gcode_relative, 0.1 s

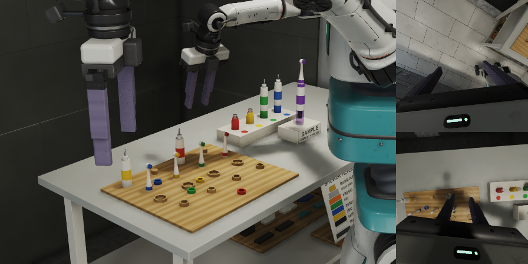R 490 -403 180, 21 -18 -96, -73 -68 -3, 44. L 471 422 392, 0 0 -100, 0 -100 0, 128. Base. Camera 178 1340 769, 16 -92 -36, -99 -17 -2

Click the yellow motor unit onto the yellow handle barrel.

T1 G91 G1 X14.7 Y18.7 Z-1.0 A-0.6 B-0.5 C1.3 S43.7
